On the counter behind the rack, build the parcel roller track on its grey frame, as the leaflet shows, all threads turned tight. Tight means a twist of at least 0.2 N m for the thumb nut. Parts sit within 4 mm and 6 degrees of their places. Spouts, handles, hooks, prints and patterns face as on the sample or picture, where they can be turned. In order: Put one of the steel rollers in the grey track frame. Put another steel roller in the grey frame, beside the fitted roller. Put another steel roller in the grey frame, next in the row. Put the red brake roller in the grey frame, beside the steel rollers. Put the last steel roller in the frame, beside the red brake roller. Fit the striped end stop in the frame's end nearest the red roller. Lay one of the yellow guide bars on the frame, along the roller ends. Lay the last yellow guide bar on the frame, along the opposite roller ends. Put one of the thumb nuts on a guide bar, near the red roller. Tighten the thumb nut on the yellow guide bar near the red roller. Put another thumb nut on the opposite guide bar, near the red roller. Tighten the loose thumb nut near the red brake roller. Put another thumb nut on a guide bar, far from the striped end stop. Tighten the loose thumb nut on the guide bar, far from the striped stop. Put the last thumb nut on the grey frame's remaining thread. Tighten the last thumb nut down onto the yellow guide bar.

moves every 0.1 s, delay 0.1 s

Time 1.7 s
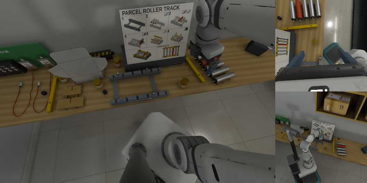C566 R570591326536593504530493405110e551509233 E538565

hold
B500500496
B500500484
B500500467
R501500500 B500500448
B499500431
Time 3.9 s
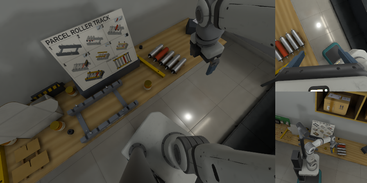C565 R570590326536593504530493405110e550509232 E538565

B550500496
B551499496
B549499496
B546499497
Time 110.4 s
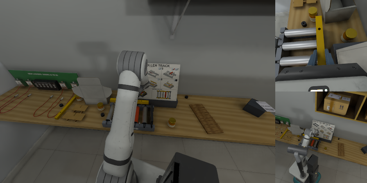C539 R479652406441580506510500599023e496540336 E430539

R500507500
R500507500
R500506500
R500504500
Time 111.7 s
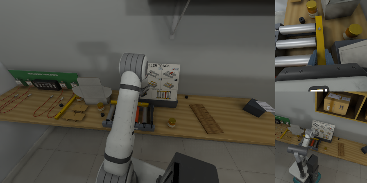C539 R479659406441580506510500599023e497543340 E430539

R500501500
R500500500
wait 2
R500500500500500500514
hold
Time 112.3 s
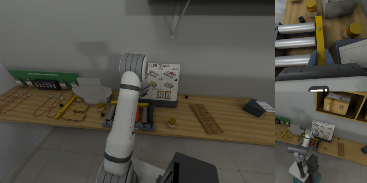C539 R479660406441580506510500599023e497544340 E430539

hold
hold
hold
hold
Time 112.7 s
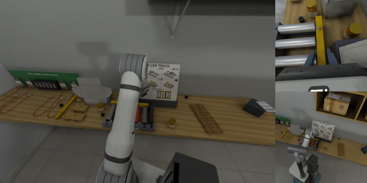C539 R479660406441580506510500599037e497544340 E430539

hold
hold
R500492500
R499483500
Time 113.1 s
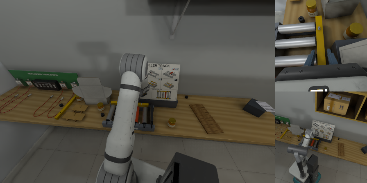C539 R479660406441580506510500599037e497544340 E430539

R496472503500502500500
R491464508501504501500
R482460515502506504500
R474459521502508505500
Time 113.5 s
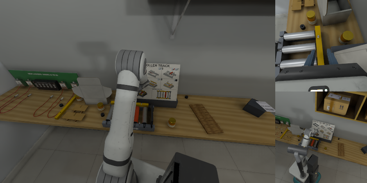C539 R476647409440580510515499599037e495539335 E430539

R470460526502510506500
R469461528503510506500
R469463528503510506500
R467464528503511506500
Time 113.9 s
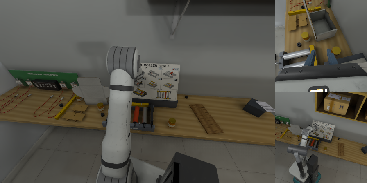C539 R463629420436574521529498596037e489535330 E430539

R466466527503511506500
R464467526503511506500
R462468524503511506500
R459470521504511507500
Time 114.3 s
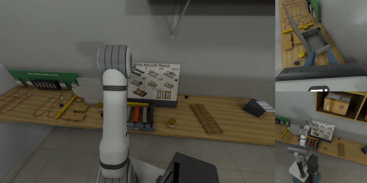C539 R450616431435568533543497590037e483533328 E430539

R456473517504511507500
R454475514504512506500
R452477509504512505500
R451480504504511505500
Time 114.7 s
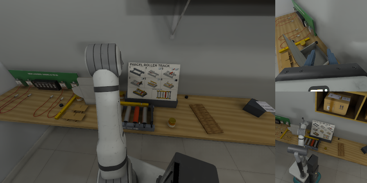C539 R428603439436559550560497580037e476531325 E430539

R450484500503510505500
R450488496502510505500
R449491492502510504500
R449494489502510504500
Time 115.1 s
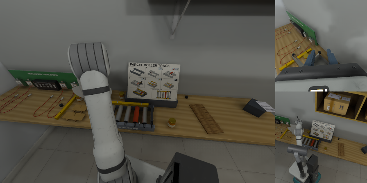C539 R406597439441553562572499569037e467530320 E430539

R450497488502511503500
R451501487501511502500
R451505486500511502500
R452509485500511502500
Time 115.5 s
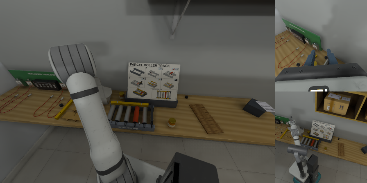C539 R384596434451549572582501557037e457530317 E430539

R454514484500512502500
R457520484499512502500
R462528483498512502500
R468536483497513502500
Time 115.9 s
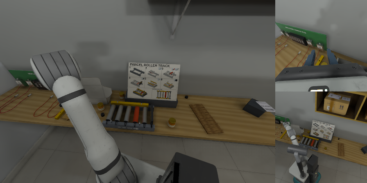C539 R364604427463549579591504541037e444535317 E430539

R473541483497513502500
R478545483496512502500
R482547484496512502500
R486548485495513501500
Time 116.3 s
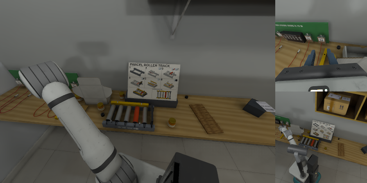C539 R353623419477552582597508522037e430543318 E430539

R488550485495513501500
R489550485496513502500
R491548486496513503500
R493544488496512503500
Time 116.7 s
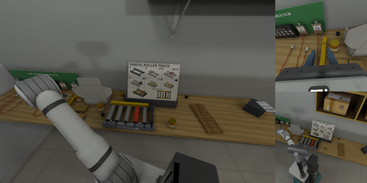C539 R348645412492557582599511501037e417556320 E430539

R495535490497509502500
R497525493498506501500
R498514495499504501500
R499507498
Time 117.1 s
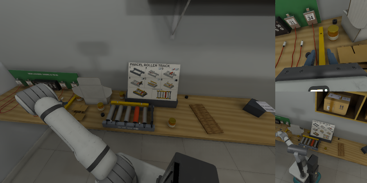C539 R346659408501560580598514488037e408566321 E430539

R500502499
hold
hold
hold
R500504505
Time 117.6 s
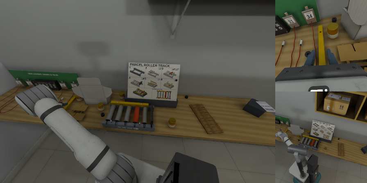C539 R345660408501561580598514487037e407568321 E430539

R500508511499501500500
R501513517
R500516521
R501517522
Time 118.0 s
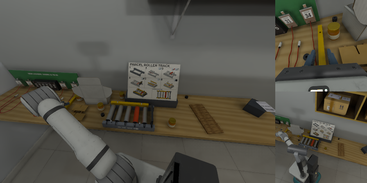C539 R346663412502561579598514486037e407571323 E430539

R501516520
R500512515
R500508511
R500504507
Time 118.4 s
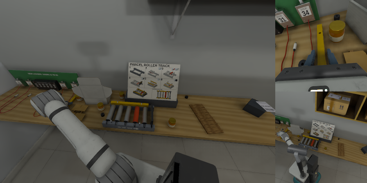C539 R346671421502561579598514486037e406580329 E430539

R500503504
R500501502
hold
hold
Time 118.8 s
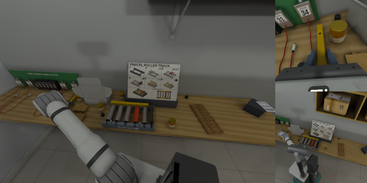C539 R346672423502561579598514486037e406582330 E430539

hold
R500500500500500500463
hold
hold
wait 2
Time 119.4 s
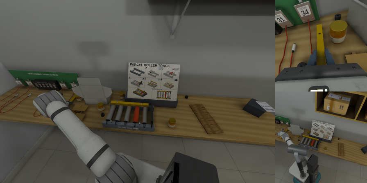C539 R346672423502561579598514486025e406582330 E430539

R500501500500500500500
hold
hold
R500493500
R500484500
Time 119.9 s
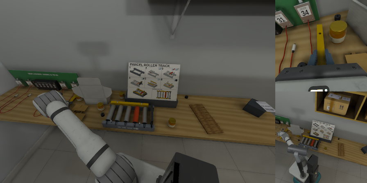C539 R346672423502561579598514486024e406582330 E430539

R499468501501502500500
R499457501501503499500
R499450500501504498500
R501445500501506498500
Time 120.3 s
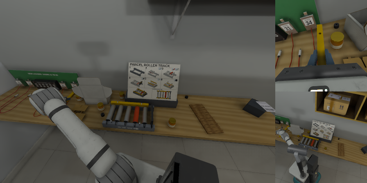C539 R346657423506560579598513484024e407576328 E430539

R505444498501508498500
R509445497501508497500
R514446496501508497500
R519447495501509498500
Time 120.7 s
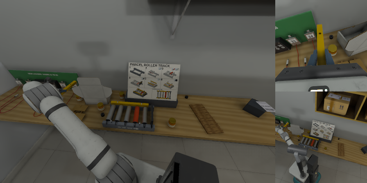C539 R348634422517559579596509473024e410569325 E430539

R524449494501510498500
R527451493501510498500
R530452492501510498500
R533454490501511499500
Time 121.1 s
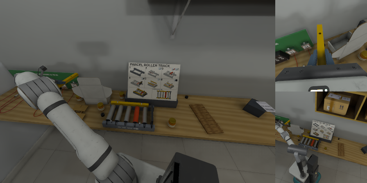C539 R358612420529557576591507460024e415559321 E430539

R536457488501512499500
R539461486500513499500
R543468484500513499500
R548476481499514499500
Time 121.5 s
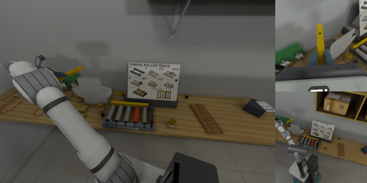C539 R374594414543557570583506444024e422549317 E430539

R551487478499515499500
R552497477499515499500
R553506477499515499500
R552511477498515500500
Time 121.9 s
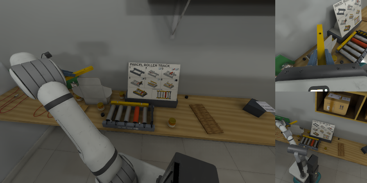C539 R396589404558557558569504428024e432539313 E430539

R551515477498514500500
R551518478498514500500
R550521479499513501500
R549522479499513501500
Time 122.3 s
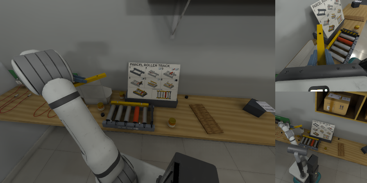C539 R418596395569558544552502415024e442532309 E430539

R548523479499513501500
R547524480499513501500
R547525480499513501500
R547525480499512501500
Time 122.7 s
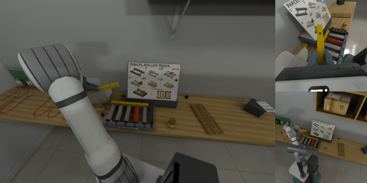C539 R439606386575560529535502406024e450528307 E430539

R546526479499512501500
R545526479499513500500
R544525480499513500500
R544526481499512501500
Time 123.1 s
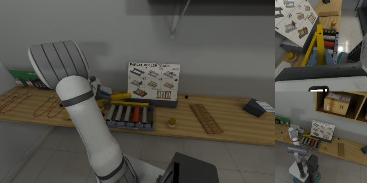C539 R459618376579560514517501401024e457526307 E430539

R544526480499512501500
R542527481499512500500
R537530483500511500500
R531531485500510500500
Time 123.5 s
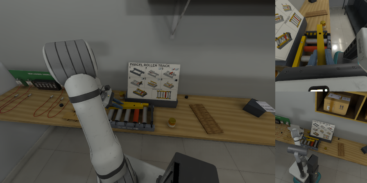C539 R478630368579561499498500400024e461526310 E430539

R520527490500506501500
R509522496500503501500
R502515498
R500508500
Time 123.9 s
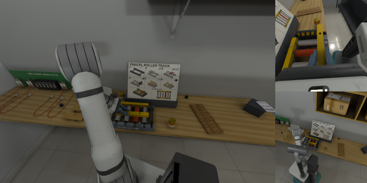C539 R486640364578562492490500400024e462529317 E430539

hold
hold
R499499500
hold
hold
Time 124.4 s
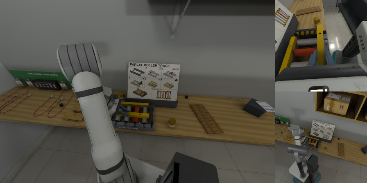C539 R486643364578562492490500401024e461530319 E430539

hold
R500504495
R500509490
R499511486
R499510485499500500500
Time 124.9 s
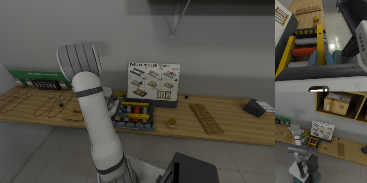C539 R486645362578562492490500401024e461530319 E430539

R499508490
R499506496
R500503499500501500500
R500500500
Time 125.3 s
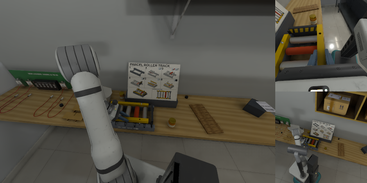C539 R485649358578562492490499401024e459531320 E430539

hold
hold
R500503500
R500506500
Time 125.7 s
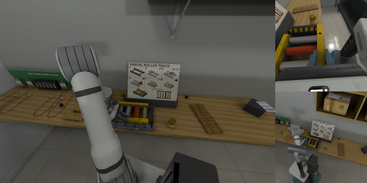C539 R485649358578562491489500401024e459531320 E430539

R500508500
R500508500500499500500
R500508500
R499507500
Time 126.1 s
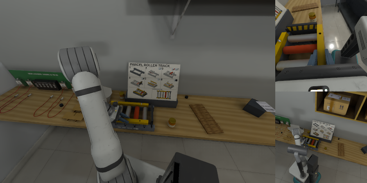C539 R486652358578561492490500401024e458533323 E430539

R499506500
R500504500
hold
hold
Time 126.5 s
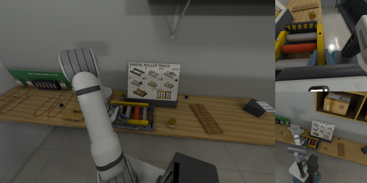C539 R485655358580560492490500401024e456535325 E430539

hold
R501501500
R501499501
hold
R500500501
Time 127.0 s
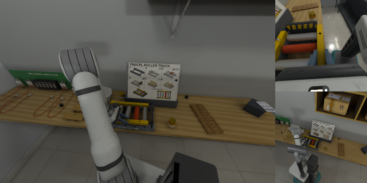C539 R485654358579561491489499401024e457535325 E430539

hold
R498500500
R499500499
hold
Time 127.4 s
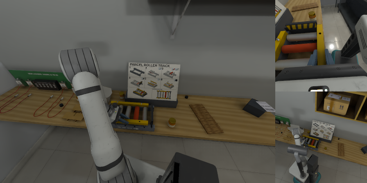C539 R485654358579561491490499401024e456535325 E430539

hold
R501501499
R502501499
R502501500
